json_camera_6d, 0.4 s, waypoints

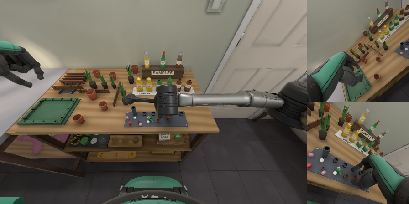R 32 45 461, 1 66 75, 11 -75 65, 19, tips 15 23 125, 15 71 125, 6 44 74, -10 40 67, -21 39 60. L -369 -69 314, 0 66 75, -18 74 -65, 11, tips 14 -29 124, 15 -66 125, 7 -43 74, -10 -40 66, -21 -39 60. Base. Head 0 42. Camera 464, 0 -66 -75
{"right": {"position": [0.032, 0.045, 0.461], "rotation": [-0.993, -0.079, 0.082, 0.114, -0.748, 0.653], "gripper": 0.019, "thumb": [0.015, 0.023, 0.125], "index": [0.015, 0.071, 0.125], "middle": [0.006, 0.044, 0.074], "ring": [-0.010, 0.040, 0.067], "little": [-0.021, 0.039, 0.060]}, "left": {"position": [-0.369, -0.069, 0.314], "rotation": [0.984, 0.133, -0.118, -0.178, 0.739, -0.650], "gripper": 0.011, "thumb": [0.014, -0.029, 0.124], "index": [0.015, -0.066, 0.125], "middle": [0.007, -0.043, 0.074], "ring": [-0.010, -0.040, 0.066], "little": [-0.021, -0.039, 0.060]}, "base": [0.000, 0.000, 0.000], "head": [0.000, 0.733]}

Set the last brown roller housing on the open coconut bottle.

{"right": {"position": [0.025, 0.067, 0.483], "rotation": [-0.993, -0.084, 0.082, 0.117, -0.749, 0.652], "gripper": 0.019, "thumb": [0.016, 0.023, 0.124], "index": [0.015, 0.071, 0.125], "middle": [0.006, 0.043, 0.074], "ring": [-0.010, 0.040, 0.067], "little": [-0.021, 0.038, 0.059]}, "left": {"position": [-0.369, -0.069, 0.314], "rotation": [0.984, 0.133, -0.118, -0.178, 0.739, -0.650], "gripper": 0.011, "thumb": [0.014, -0.029, 0.124], "index": [0.015, -0.066, 0.125], "middle": [0.007, -0.043, 0.074], "ring": [-0.010, -0.040, 0.065], "little": [-0.021, -0.039, 0.060]}, "base": [0.000, 0.000, 0.000], "head": [0.000, 0.733]}
